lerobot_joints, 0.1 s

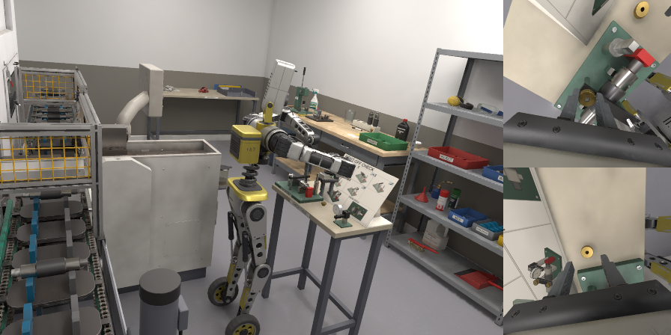R joints 77 35 -93 104 77 -83 -25, 413 -118 77, -1 -1 -100, -100 -8 1, 50. L joints 101 27 -113 107 -86 70 -166, 402 81 126, 0 0 -100, -89 -45 0, 29. Torso joints 482. Base. Camera -808 -1735 862, 39 86 -33, 92 -38 12
{"right_j1.pos": 76.9, "right_j2.pos": 35.2, "right_j3.pos": -92.8, "right_j4.pos": 103.9, "right_j5.pos": 77.4, "right_j6.pos": -83.1, "right_j7.pos": -24.9, "right_grip.pos": 45, "left_j1.pos": 100.8, "left_j2.pos": 27.1, "left_j3.pos": -112.6, "left_j4.pos": 106.7, "left_j5.pos": -85.5, "left_j6.pos": 70.3, "left_j7.pos": -166.1, "left_grip.pos": 26, "t1.pos": 482.0, "forward.pos": 0.0, "left.pos": 0.0, "turn_left.pos": 0.0}

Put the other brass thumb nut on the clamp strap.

{"right_j1.pos": 76.9, "right_j2.pos": 35.2, "right_j3.pos": -92.8, "right_j4.pos": 103.9, "right_j5.pos": 77.4, "right_j6.pos": -83.1, "right_j7.pos": -24.9, "right_grip.pos": 45, "left_j1.pos": 100.8, "left_j2.pos": 27.1, "left_j3.pos": -112.6, "left_j4.pos": 106.7, "left_j5.pos": -85.5, "left_j6.pos": 70.3, "left_j7.pos": -166.1, "left_grip.pos": 40, "t1.pos": 482.0, "forward.pos": -0.1, "left.pos": 0.0, "turn_left.pos": 0.0}
